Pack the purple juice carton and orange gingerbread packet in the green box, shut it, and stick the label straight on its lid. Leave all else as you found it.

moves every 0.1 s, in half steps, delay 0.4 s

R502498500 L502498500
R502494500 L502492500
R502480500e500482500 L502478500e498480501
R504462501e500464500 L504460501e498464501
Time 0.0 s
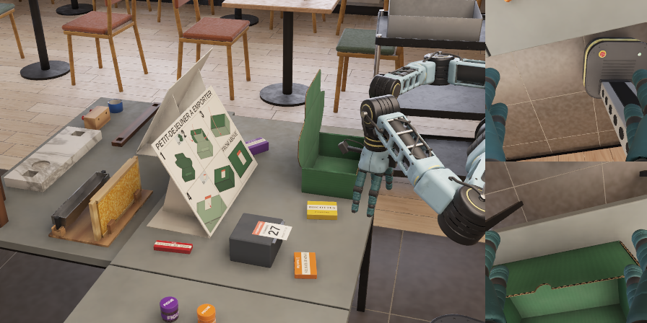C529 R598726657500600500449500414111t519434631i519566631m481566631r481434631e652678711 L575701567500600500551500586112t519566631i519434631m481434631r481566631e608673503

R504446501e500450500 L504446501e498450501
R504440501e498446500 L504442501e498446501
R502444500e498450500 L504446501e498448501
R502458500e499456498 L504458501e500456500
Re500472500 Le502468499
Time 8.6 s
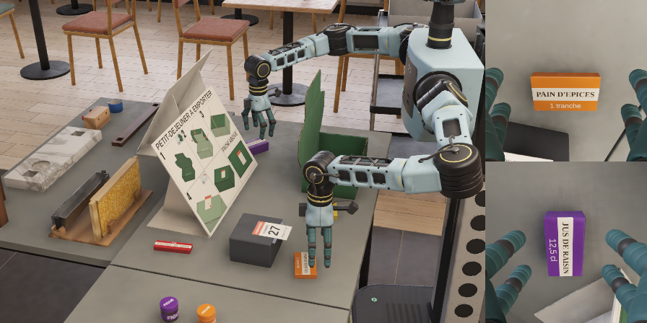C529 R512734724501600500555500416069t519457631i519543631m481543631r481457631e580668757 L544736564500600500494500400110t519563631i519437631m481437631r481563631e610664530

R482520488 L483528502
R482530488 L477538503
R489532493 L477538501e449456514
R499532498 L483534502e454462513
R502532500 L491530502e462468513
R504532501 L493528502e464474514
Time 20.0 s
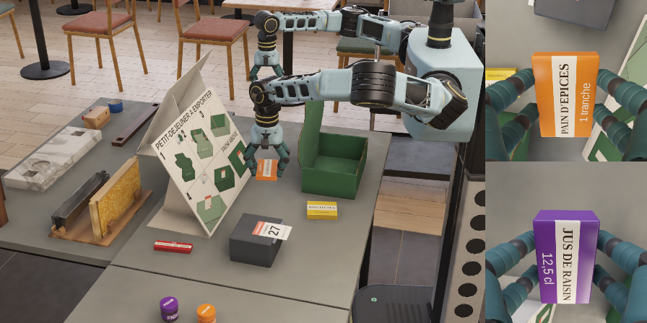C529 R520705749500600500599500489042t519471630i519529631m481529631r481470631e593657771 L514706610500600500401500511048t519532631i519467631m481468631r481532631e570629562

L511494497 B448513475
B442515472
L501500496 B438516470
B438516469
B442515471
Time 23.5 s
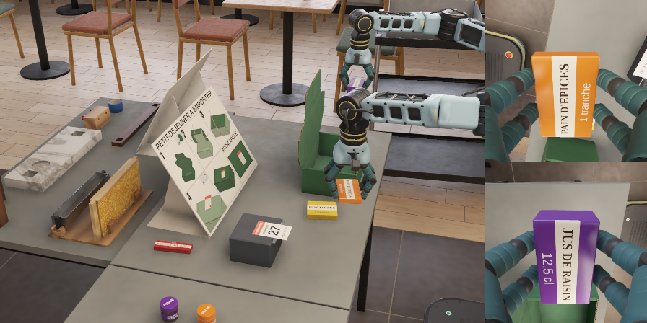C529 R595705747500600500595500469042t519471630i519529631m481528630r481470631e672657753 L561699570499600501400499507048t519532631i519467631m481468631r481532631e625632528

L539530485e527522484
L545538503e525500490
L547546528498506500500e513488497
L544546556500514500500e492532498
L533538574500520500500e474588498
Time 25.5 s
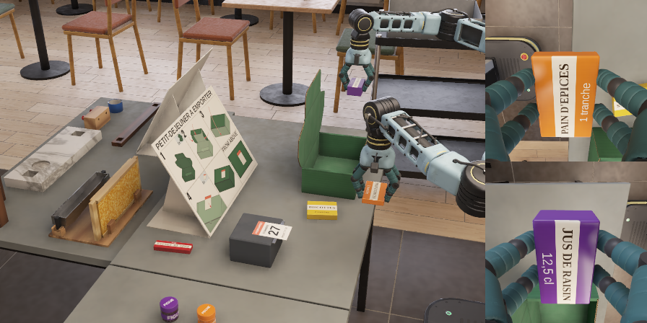C529 R595705747500600500595500469042t519471630i519529631m481528630r481470631e672657753 L581712589500600500405500530048t519532631i519467631m481468631r481532631e622673526

R531502423 L484502601e431510580
R530502427 L480502615e429498588
R525502440 L481502621e431490598
R515502463498502500500 L480502625e439486600
R509500482 L480502625e448488605
L480502625501502502500e456492613
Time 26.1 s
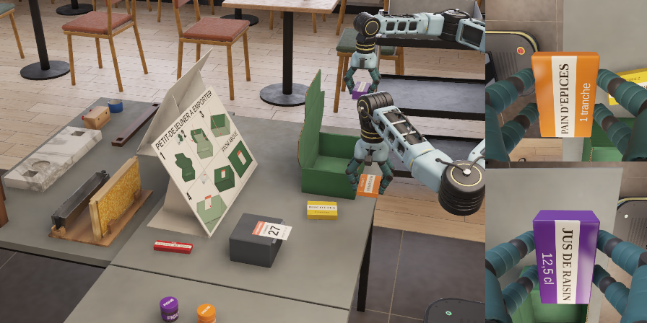C529 R599705737499600500595501469042t519471630i519529631m481528630r481470631e674658754 L579713601501600500405501530048t519532631i519467631m481468631r481532631e614677536

L480504625e465492617
L480504625t500486497e475492620
L480504623e485492622
L481510613
L482520599
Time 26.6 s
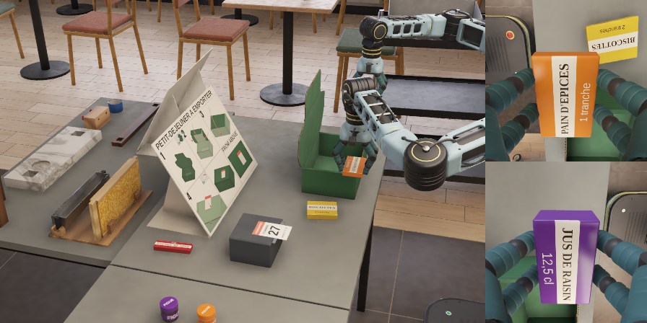C529 R602706729500600500595500468042t519471630i519529631m481528630r481470631e674658755 L574714628501600499405501531048t519532631i519467631m481468631r481532631e600675558

L486538575
L487554552
L491566531
L490570514
L495568505
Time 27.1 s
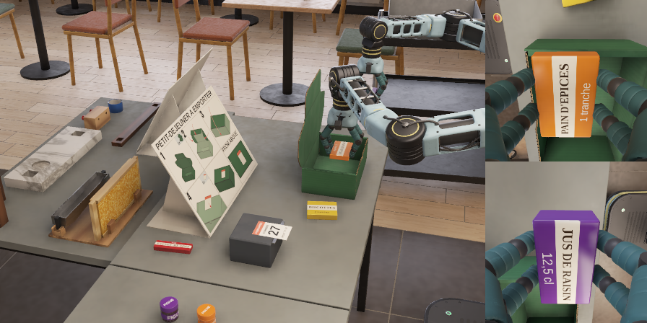C529 R602706729500600500595500469042t519471630i519529631m481528630r481470631e674658755 L569715652501600499405501531048t519532631i519467631m481468631r481532631e597673584

L496560501
L500556500
L500552498
L503552497
L503550497
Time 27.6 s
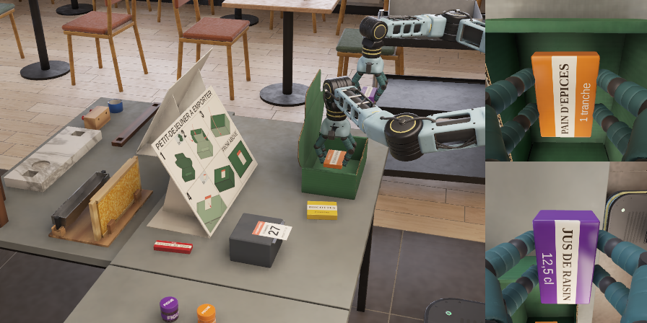C529 R602706729500600500595500469042t519471630i519529631m481528630r481470631e674658755 L566729662500600499405500531048t519532631i519467631m481468631r481532631e600677593

Rm500476493 L501550496
L501546496
L503530497
L503514497
hold
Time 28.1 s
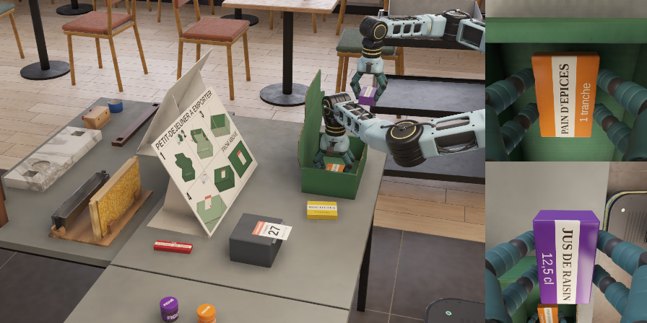C529 R602706729500600500595500469042t519471630i519529631m481528630r481470631e674658755 L566742663500600500405500531048t519532631i519467631m481468631r481532631e601682594

hold
hold
hold
hold
R501498494
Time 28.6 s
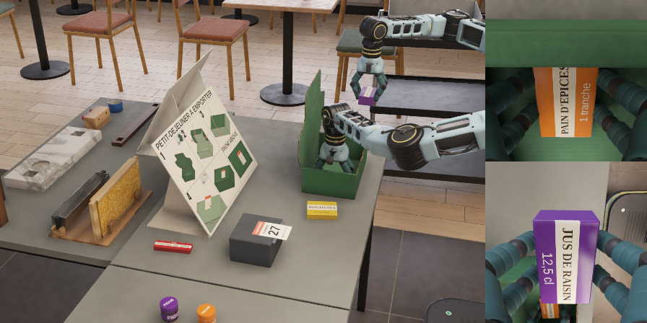C529 R602706729500600500595500469042t519471630i519529631m481529631r481470631e674658755 L566748663500600500405500531048t519532631i519467631m481468631r481532631e603684595

hold
hold
R501496496
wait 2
Lt500493499i500513497m500513497r500488498
Lt500501500i500501500m500501500r500501500
Lt500502500i500498500m500498500r500502500
Lt500504500i500496500m500496500r500504500
Lt500506500i500493500m500493500r500506500
Lt500507500i500493500m500493500r500507500
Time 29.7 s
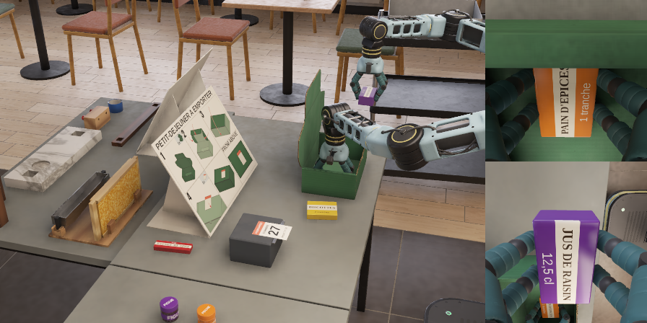C529 R602706729500600500595500469042t519471630i519529631m481529631r481470631e674658755 L566748663500600500405500531049t519532631i519467631m481467631r481533631e603684595

Lt500504500i500496500m500496500r500504500
Li500499500
hold
hold
R495500486
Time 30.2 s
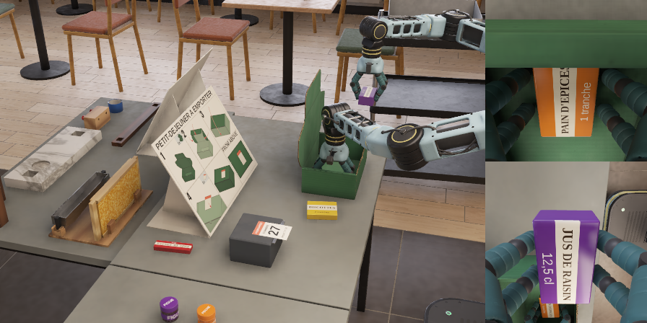C529 R602706729500600500595500469042t519471630i519529631m481529631r481470631e674658755 L566748663500600500405500531062t519539631i519461631m481461631r481539631e603684595

R482506465
R464512438 L500488498
R449516414 L501468496
R440518399e414504448 L501448496
R436520390e414504440 L503438497
R437522388e410502429 L505428497
R436524390 L507416498
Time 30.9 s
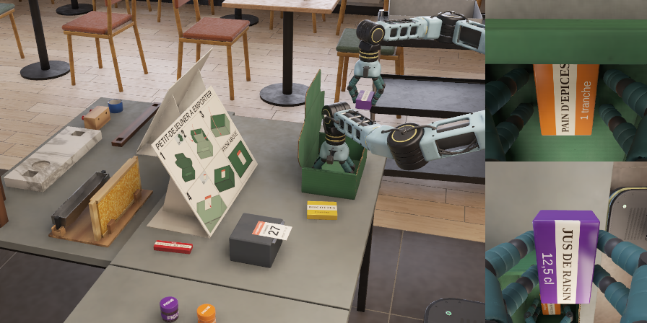C529 R598708722500600499595500469042t519471630i519529631m481529631r481470631e670659753 L566747663500600500405500531065t519540631i519460631m481460631r481540631e603684595

R440528401 L507406487
R448538417 L507398471
R461552441 L503406443
R472564464501498502500 L500426416
R482570481 L497448394
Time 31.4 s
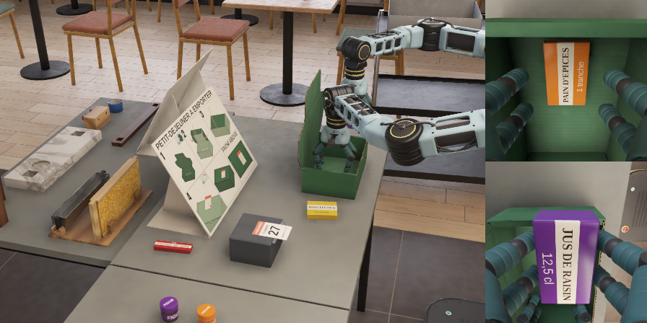C529 R583713699501600500595499469042t519471630i519529631m481529631r481470631e651660739 L566732662499600500405499531065t519540631i519460631m481460631r481540631e600680593

R490570491 L494460381
R495564497 L491466376
R498560500 L491470376e510476398
R500556502 L492472381e515470403
R502552500 L494472389e519472412
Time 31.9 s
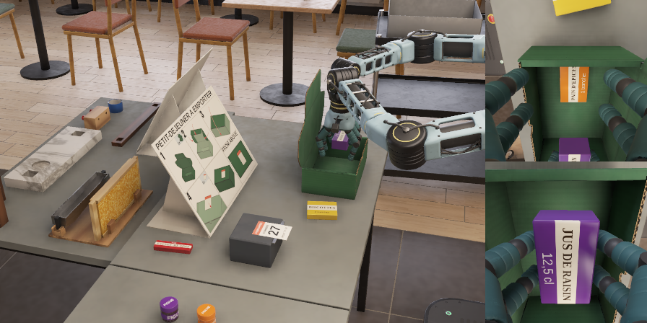C529 R576725689501600500595499469042t519471630i519529631m481529631r481470631e642665727 L567716650499600501405499531065t519540631i519460631m481460631r481540631e597675580

R504552501 L494474404
R504550501 L496480423
R501540502 L499486446
R502522500
hold
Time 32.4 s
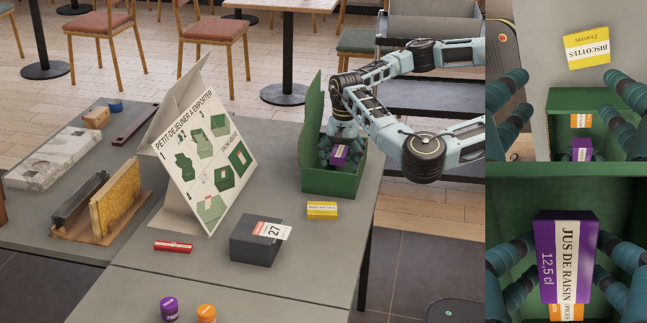C529 R574739688500600500595500470042t519471630i519529631m481529631r481470631e641672724 L564708621499600501405499531065t519540631i519460631m481460631r481540631e600670557

hold
hold
hold
hold
R503498503
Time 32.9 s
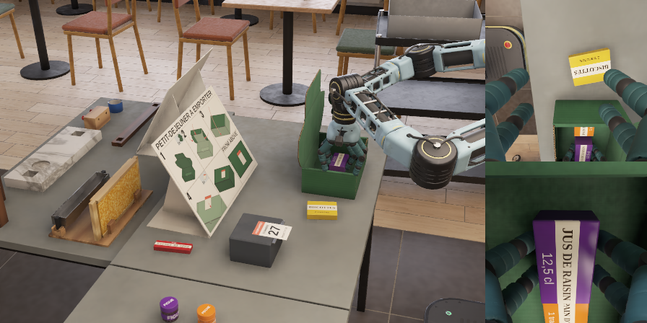C529 R574746688500600500595500469042t519471630i519529631m481529631r481470631e642675722 L563706612500600500405500531065t519540631i519460631m481460631r481540631e603669549

R503498505
L503498503
hold
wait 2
Rt500510498i500482494m500482495r500519494 L500490508504482493500t500496500i500504500m500504500r500496500
Rt500503500i500494499m500494499r500507499 L497482520506462485500t500495500i500507500m500507500r500493500
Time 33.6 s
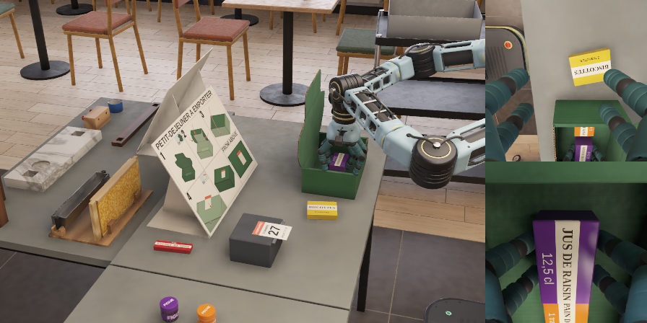C529 R575746689500600500595500469042t519471630i519529631m481529631r481470631e642675723 L564706612500600500405500531065t519540631i519460631m481460631r481540631e603669549

Rt500499500i500501500m500501500r500499500 L494472532510438476500t500496500i500504500m500504500r500496500e484482531
Rt500497500i500503500m500503500r500497500 L493466539513422470500t500494500i500509499m500509499r500491499e484478533
Rt500495500i500505500m500505500r500495500 L490460543516412467500t500500501i500499500m500499500r500501500e486484532
R504494499t500494500i500506500m500506500r500494500 L491458545517408465500t500501500i500499500m500499500r500501500e489494530
R504476499r500496500 L491458545517406463500e492498523
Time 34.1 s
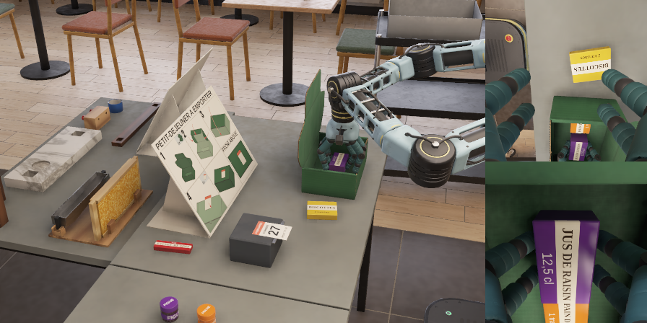C529 R575746689500600500595500469043t519471631i519530631m481529631r481470631e642675723 L563705614504600502403503522059t519538631i519462631m481462631r481538631e602669551

R504456501t500498500i500503500 L491460547517406463500
R504438501i500501500 L493458548517406463500
R506428501e496464509 L493460546517406463500
R506412499498502500500 L492462543516406461500
R510398502497506497500 L488466540517408455500
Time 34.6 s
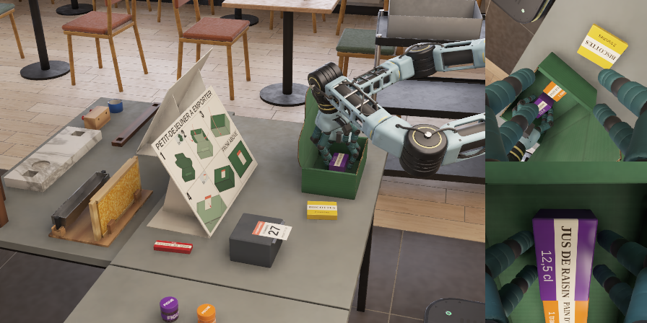C529 R575746689500600500595500469054t519465631i519535631m481534631r481465631e642675723 L561698622520596519409526467054t519536631i519465631m481465631r481535631e599666557

R513390513491524494500 L481472537517412447500
R516392529484546490500 L474478533519418441500
R518406545475568486500 L470486530518424434500
R519420556467582482500 L469488527521428431500
R520432560464590479500e533488543 L467492527521430429500
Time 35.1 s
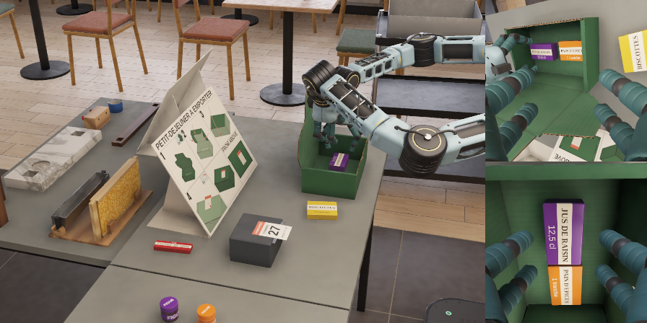C529 R575728689499600500595500468056t519464631i519537631m481536631r481464631e642667727 L558688634522584550471554421056t519536631i519464631m481464631r481536631e599667557

R520434562464594479500e542486547 L467492525521432429500
R520434562464594479500 L468492523521432431500
R522434563464594479500 L470492523521432431500
R522436561464594479500 L472490522520434435500
R523438559464592479500 L474490521519438439500
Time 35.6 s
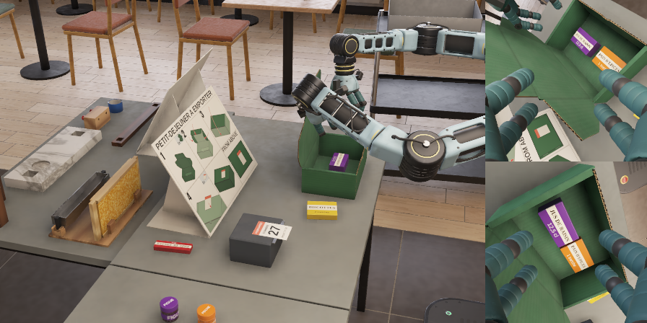C529 R578709696504598483573485433056t519464631i519537631m481536631r481463631e648662735 L552684641523566572539561431056t519536631i519464631m481464631r481536631e600671559

R516442553461590474500 L479492518516448450500
R507448547458588471500 L485494513513460462500
R492460535455584464500e521500513 L490496508510476478500
R478474521450578461500e509506504
R467484510446572458500e491508496
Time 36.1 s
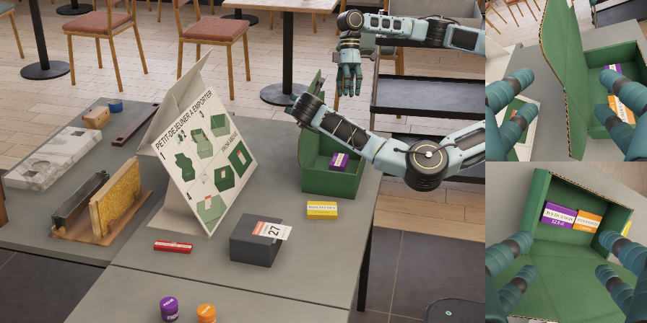C529 R582694710494588454502454411056t519464631i519537631m481536631r481463631e660661747 L544682647508542590593528479056t519536631i519464631m481464631r481536631e602677556

R462490505442568457500 L502500499500500500500
R460490503442568457500
R461490501442568457500
R461492499442568457500
R461492499442568457500
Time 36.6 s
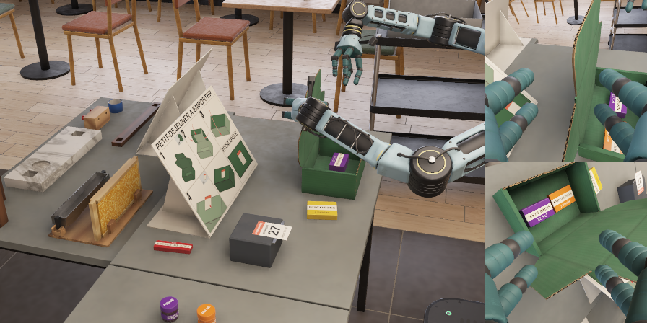C529 R581685717481574435444438445056t519464631i519537631m481536631r481463631e666661750 L541681649498535593599511498056t519536631i519464631m481464631r481536631e603679554

R463492499446564460500
R467492500449560463500e520512509
R474492498458548471500e518506509
R482494498466538477500
R490496498481522487500
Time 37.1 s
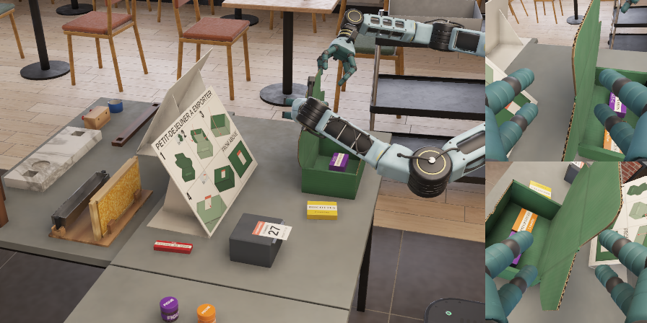C529 R570683717462549421411457516056t519464631i519537631m481536631r481463631e666666750 L541681649498536593599511498056t519536631i519464631m481464631r481536631e603679554

hold
hold
hold
hold
hold
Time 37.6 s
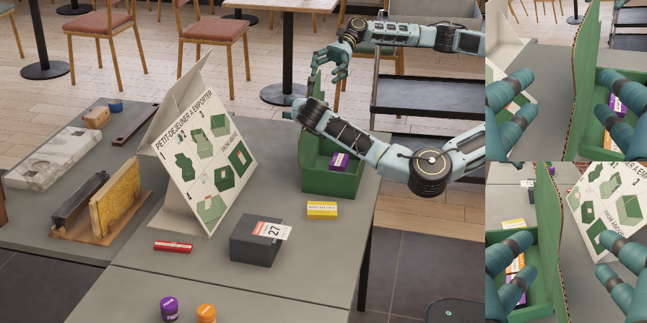C529 R563681717444536425418488555056t519464631i519537631m481536631r481463631e670668752 L541681649498536593599512498056t519536631i519464631m481464631r481536631e603679554

hold
R503500497 L503498497
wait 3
R500498492t500505500i500495500m500495500r500505500 L504498507t500495500i500505500m500505500r500495500
R496498483 L506498516
R494498476t500505500i500495500r500505500 L509498523t500495500i500505500m500505500r500495500
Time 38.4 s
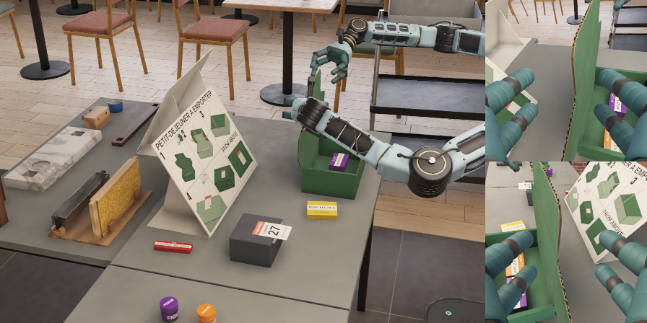C529 R563681717444535425418488556056t519464631i519537631m481536631r481463631e671668752 L541681649498536593599512498056t519536631i519464631m481464631r481536631e603679554

R494498474t500505500i500495500m500495500r500505500 L511498523t500495500i500505500m500505500r500495500
R494498474500502500500t500505500i500495500m500495500r500505500 L511500523t500495500i500505500m500505500r500495500
R494498474t500505500i500495500r500505500 L511500523t500495500i500505500m500505500r500495500
R494498474t500505500i500495500m500495500r500505500 L509500523t500495500i500505500m500505500r500495500e495496513
R494498476t500505500i500495500m500495500r500505500 L509498523t500495500i500505500m500505500r500495500e493492513
R494500476t500505500i500495500m500495500r500505500 L509498523t500495500i500505500m500505500r500495500
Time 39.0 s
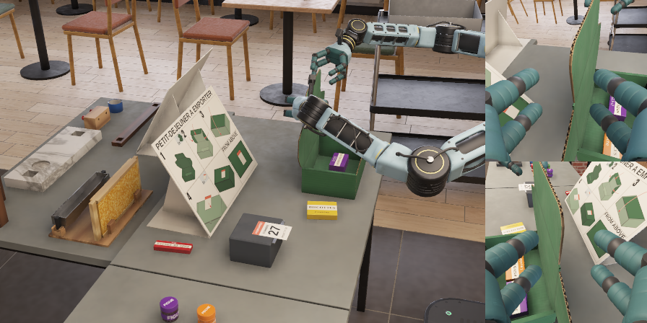C529 R562681714444535425418489556046t519469631i519532631m481532631r481468631e670668752 L542681652498536593599511498046t519531631i519469631m481469631r481531631e603679555

R494500476t500505500i500495500m500495500r500505500 L509500523t500495500i500505500m500505500r500495500
R494498474t500504500i500495500m500495500r500505500 L509498523t500495500i500505500m500505500r500495500
R494498476t500505500i500495500m500495500r500505500 L509498521t500495500i500505500m500505500r500495500
R496498483t500504500i500495500m500495500r500505500 L507498514t500495500i500505500m500505500r500495500
R500498492501498502500t500504500i500495500m500496500r500505500 L507498506501502502500t500495500i500505500m500505500r500495500
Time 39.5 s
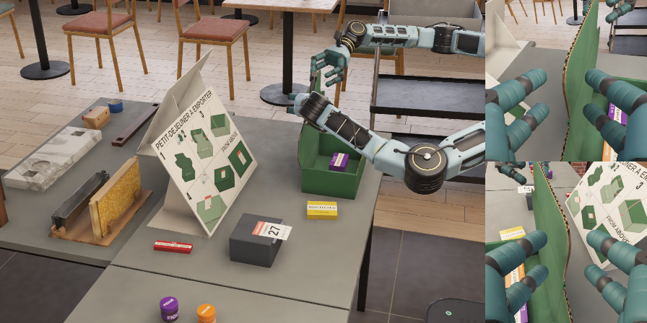C529 R560681708443536426418489557032t519477631i519525631m481525631r481475631e668668751 L543681657498536593599511497031t519523631i519476631m481476631r481524631e602678557

R510500494507494514500t500504500i500495500m500496500r500505500 L511500498503506515500t500495500i500505500m500505500r500495500
R520502495512486528500t500504500i500495500m500496500r500505500 L518504494505514530500t500495500i500505500m500505500r500495500
R529506491519478542500t500504500i500495500m500496500r500505500 L529506491510522546500t500495500i500505500m500505500r500495500
R535508490524472553500t500504500i500495500m500496500r500505500 L534508488513528559500t500495500i500505500m500505500r500495500
R538512487532468561500t500504500i500495500m500496500r500505500e522528503 L538510487511532566500t500495500i500505500m500505500r500495500
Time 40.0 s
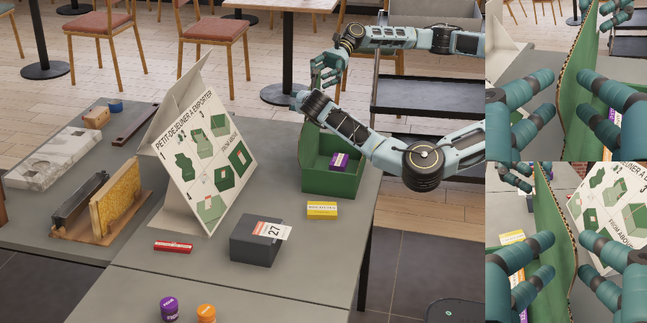C529 R558681704443536426418488557018t519483631i519518631m481518631r481482631e666668750 L545681662498535593599512497017t519516631i519483631m481483631r481517631e601678560

R538516487538468563500t500504500i500499500m500496500r500505500e519520505 L538516487507532574500t500495500i500501500m500505500r500500499
R536522486545470562500t500505500m500496500r500500499 L536522488502530577500t500496500m500505500r500500499
R534526488547472563500t500505500i500499499m500496500r500500499 L533526490500528578500t500499500i500504499m500501500r500497499
R530530489549476561500t500504500m500496500 L531528491498524578500t500498498i500511496m500505497r500491497
R527530490551480562500m500496500 L527532490495520579500t500495497i500518493m500509495r500484495e518512478
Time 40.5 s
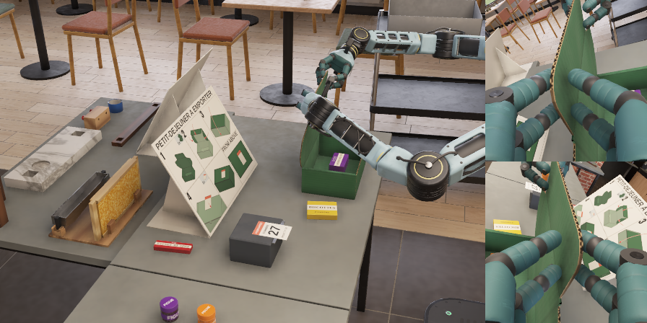C529 R564682702445529422420455539007t519489631i519513632m481513631r481488631e671674751 L550682660502530596588545484005t519508631i519487632m481490631r481512632e604684557

R523532491551486562500t500501499i500491497m500497499r500506498 L522534493495514581500t500492495i500523490m500514492r500480491e521512472
R520534493550492564500t500504497i500486495m500493496r500510496 L518536494497510582500e526516471
R514536493546496565500t500507496i500482493m500488494r500515494 L514540495503504581500r500483492e531526473
R512536495542498566500t500508496i500482492m500486493r500514494 L509540496508502578500i500517492
R507536498533498566500 L505540497511500573500t500493497i500516493m500512494r500486493
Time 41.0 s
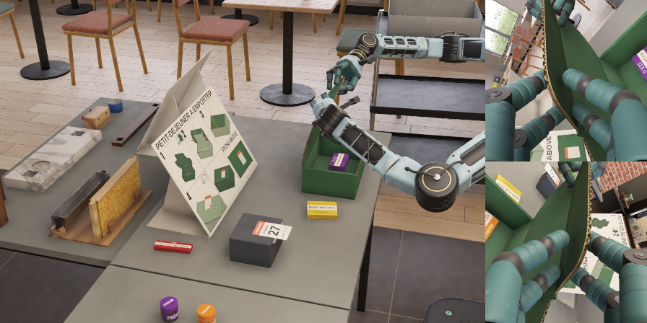C529 R571688700446532422448415501005t519495631i519517632m481508631r481487631e677677752 L557688657503532595543585470003t519504629i519485633m481496629r481512631e608688552

R502534499526500562500 L500536498515500565500r500487494
R500530500518500552500i500485493 L498532500514500553500t500492496
R500526502513500538500r500511495e516544483 L496528499513498540500
R498520501507500522500r500510495e509526490 L496522499507498522500
Re503512495
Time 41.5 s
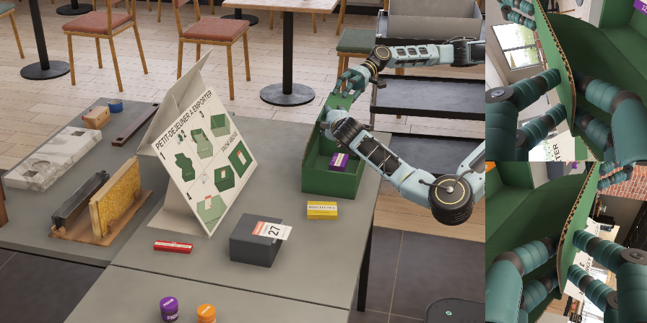C529 R574695699434526430495405469000t519497630i519512631m481507630r481492630e685683753 L561694657488526596485595473000t519504629i519489631m481494629r481508630e615694546

Lr500490495
R498506501499500494500 L494508501498500493500
R498498501493500480500 L494500501495500480500
R496490501485500461500 L494490501489500460500
R496478501475498441500 L493480502484502439500
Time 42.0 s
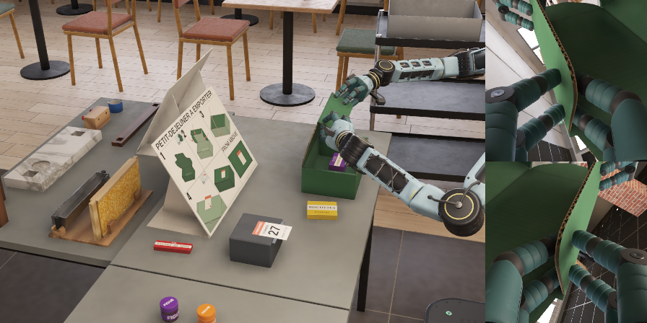C529 R574698699428513432522411459000t519497630i519512631m481509631r481494629e689691750 L561698656482513597458588480000t519504630i519489631m481493630r481507630e622702547

R496470501470498427500 L494472501480502423500i500515494m500515493
R493464502462500419500 L491466502480500413500e447442516
R491462504458502418500i500487495m500485493 L487464501485498408500e451448525
R486460507450506424500 L483462504494492408500
R482462508448510434500 L481464504500490414500
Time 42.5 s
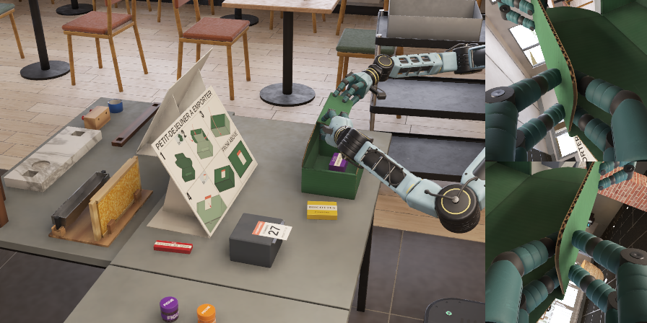C529 R574696699431520431507406466000t519497630i519512630m481508630r481493629e687686752 L561696657485520597474594477000t519504630i519489631m481493629r481507630e618698547

R482468506453512447500e467486492 L481470504505488427500t500491496i500514494m500515493r500488495
R488474505462510460500 L487476503505490444500
R495482503477506476500 L494484501504492466500
R500490502 L498492500502496484500
hold
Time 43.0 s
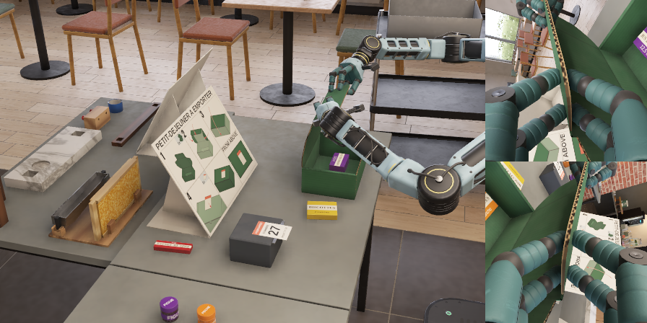C529 R572690700445533423455411494000t519497630i519511631m481507630r481492630e677677753 L558689657500532595531590469000t519504629i519489631m481494629r481509631e609688551

hold
hold
Rt500506497i500490496m500490495r500508496 Lt500494496i500511495m500511494r500491496
Rt500502499i500497499m500497499r500503499 Lt500498499i500504499m500504499r500497499
Rt500499500i500501500m500501500r500499500 Lt500501500i500499500m500499500r500501500
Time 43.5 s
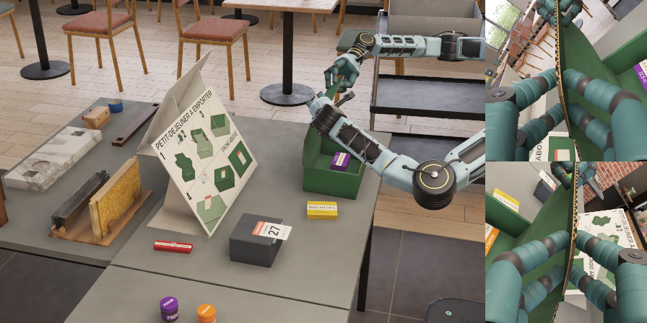C529 R569686701448529420436425515000t519497630i519511631m481506630r481492630e674676752 L555686658505529596560576474000t519503629i519489632m481494630r481508631e607687554

Rt500497500i500503500m500503500r500497500 Lt500503500i500497500m500497500r500503500
Rt500495500i500505500m500505500r500495500 Lt500505500i500495499m500495500r500505500
Rt500483500i500513499m500514500r500486500 Lt500517501i500488499m500485500r500514500
Rt500485501i500510500m500512501r500488501 Lt500515501i500491499r500511500
Ri500505500r500492501 L502498499t500511501i500494500m500490501r500508500
Li500499500
hold
R503498503 L501498494
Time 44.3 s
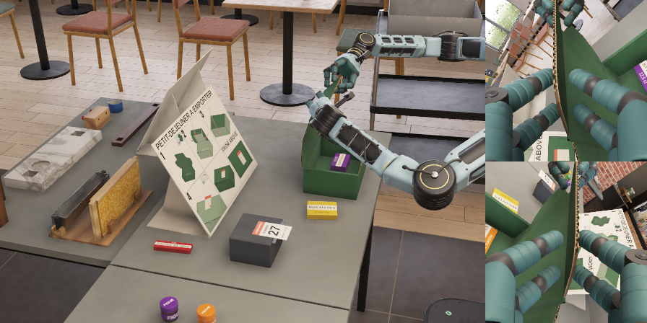C529 R569685701448529420436425515017t519486630i519519631m481515630r481484630e675676752 L555686658505529596560576474017t519514630i519481631m481485630r481517631e607687554

R509498521m500501500 L495498476
R517498541 L490498456
R521500557501500502500 L483498442500502502500
R522498561507496506500 L480498438498504510500
R516498553525486516500 L479498450491514529500
R506494543544476529500 L480496464483524552500
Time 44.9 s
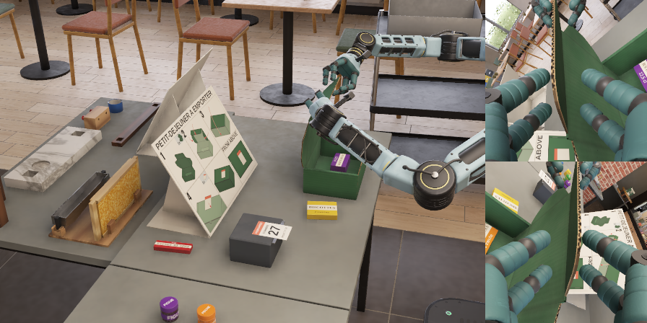C529 R570685702448529420436425515026t519479631i519522631m481521631r481478631e675676752 L555686657505529596560576474027t519521631i519478631m481478631r481522631e607687553

R498492533564466542500 L481492477474536572500
R497492528574460551500e465468493 L482492481470542583500e469456525
R498492526579456554500e468466494 L481490483468544589500e472454522
R500490527579456554500e476466496 L482490481468544591500e478456515
R500490527581456555500 L482490481468544591500
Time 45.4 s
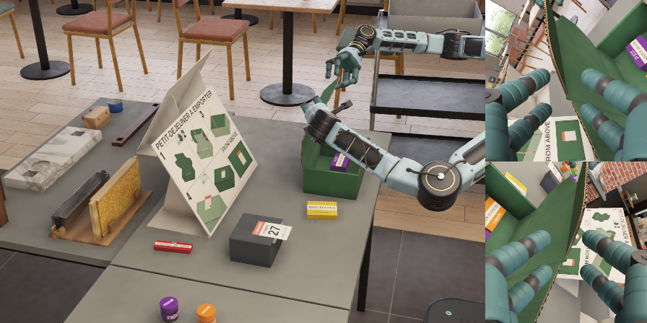C529 R573685713449532420440420505026t519479631i519522631m481521631r481478631e677675753 L551685646506532595551580469027t519521631i519478631m481478631r481522631e608685550

R498490526581456555500 L484490482468546591500
R496494524580450552500 L485492486470550591500
R495496519578444550500 L486498488468556589500
R495502511575434545500 L489504495468566583500
R494506507573426540500 L490506500465574576500
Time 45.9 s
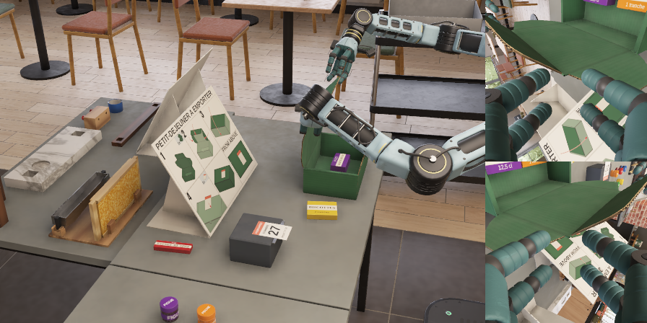C529 R572685720456557430482418445026t519479631i519522631m481522631r481478631e672668753 L546685642506557582482581445027t519521631i519478631m481478631r481522631e602676554

R493510502572422536500e470482487 L493510502464580572500
R492512498572420534500 L495510503465580570500
R495510497568424533500 L497510503465576568500
R497512495563432530500 L499512504469568560500
R496524491546450522500 L502524511477552546500
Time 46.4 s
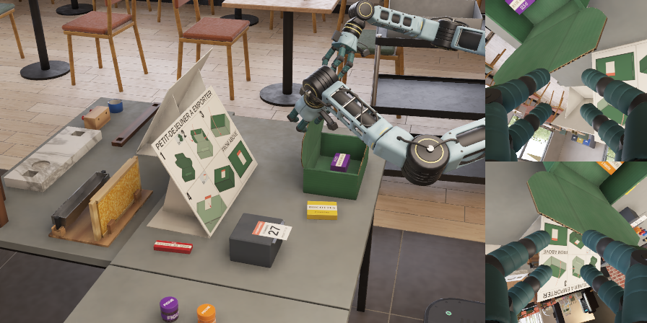C529 R571685725456576452545473415026t519479631i519522631m481522631r481478631e669665752 L542685639493576565413527459027t519521631i519478631m481478631r481522631e600671557

R493540486530468513500 L504540517485534529500
R492552482515484508500 L505552520492516515500e501512504
R493554480 L505554520
R495552480 L506552518
R495544480 L508546516
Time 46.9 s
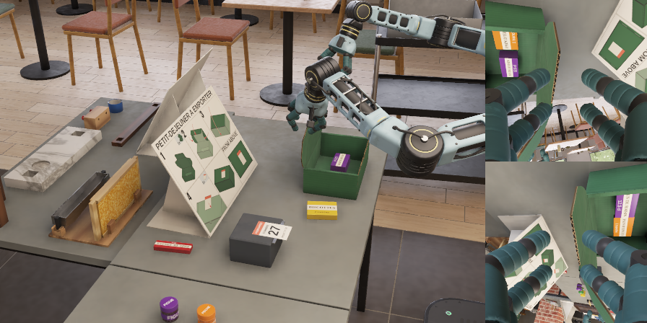C529 R569688725458585469584523451026t519479631i519522631m481522631r481478631e665663750 L541688640485585550403477511027t519521631i519478631m481478631r481522631e599669561

R497530487 L505530512
R499514494
L502502500
hold
hold
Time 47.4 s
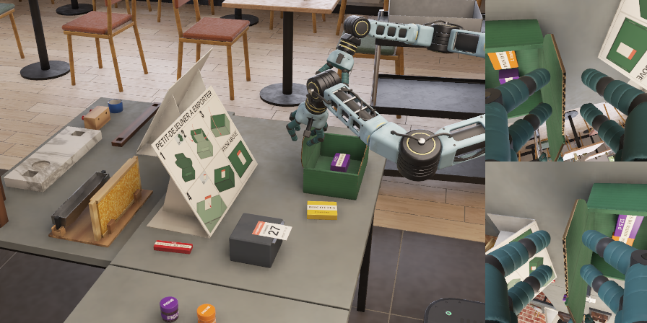C529 R567700721458586471586529459026t519479631i519522631m481522631r481478631e665667749 L541700644484586548406471519027t519521631i519478631m481478631r481522631e599672562

R501500494500498500500t500504500i500495500m500495500r500504500 L503498495t500496501i500506500m500505500r500495500
R500500492 L504500491
R500500492t500504500i500495500m500495500r500504500 L504500491t500496500m500505500
Rt500504500i500495500m500495500r500504500 Lt500494500i500506500m500505500r500495500
Rt500504500i500495500m500495500r500504500 Lt500494500i500506500m500505500r500496500
Rt500504500i500495500m500495500r500504500 L502498499i500506500m500505500r500496500
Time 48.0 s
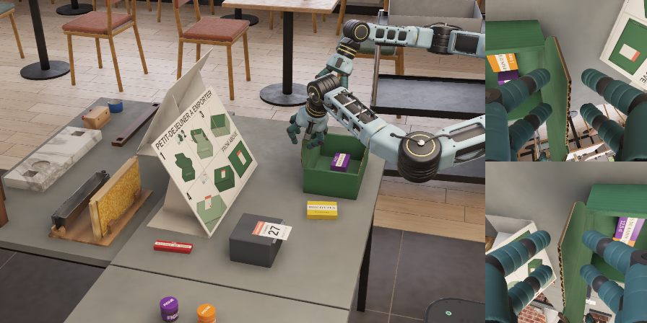C529 R567702720458586471586529459025t519479631i519521631m481521631r481479631e665668749 L542702645483586548406471519025t519520631i519479631m481479631r481521631e599673562

Rt500504500i500495500m500495500r500504500 Lt500494500i500506500m500505500r500496500
R502498499500502500500t500504500i500495500m500495500r500504500 L502498499500496500500t500494500i500506500m500505500r500496500
R507498496497510497500t500504500i500495500m500495500r500504500 L509500498501488496500t500494500i500506500m500505500r500496500
R514500493492522492500t500504500i500495500m500495500r500504500 L515500497500478490500t500499499i500501499m500505500r500496500
R521500489489534487500t500505500i500495500m500495500r500504500e507490506 L524500495502466484500t500500499m500505500r500496500
